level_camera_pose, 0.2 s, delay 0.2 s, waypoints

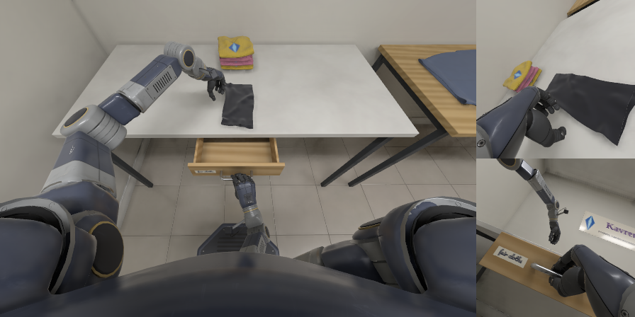R -17 629 263, -38 44 81, -1 -88 47, 0, tips 15 41 123, 20 53 126, 4 46 122, -12 47 122, -28 50 109. L -88 459 583, 2 100 2, -57 3 -82, 36, tips 15 -21 124, 21 -72 125, 4 -72 125, -13 -72 122, -27 -75 110. Base. Head 0 60. Camera 1345, 0 87 50, 100 0 0
R496657316462544581499412547000t500500500i500500500m500500500r500500500l500500500 L478615396502600502443503418036t500500500i500500500m500500500r500500500l500500500 B500500500 E500500

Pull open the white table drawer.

R496657313462545581499412548000t502527487i499480491m500497498l503496498 L478615396503600503442504418036i500500501 E500499
